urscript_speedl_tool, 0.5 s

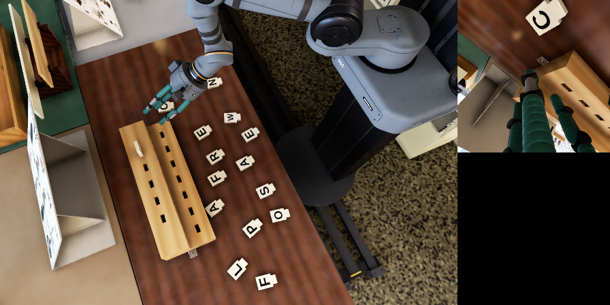R -228 915 508, -70 67 -25, 64 74 19, 54. Base. Camera 1013, 1 93 37, 100 -1 0

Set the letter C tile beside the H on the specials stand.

speedl(in_tool([0.080, 0.037, 0.017, -0.66, 0.21, 0.00]), a=5)
rq_move(147)
set_base([0.000, 0.000, 0.000])
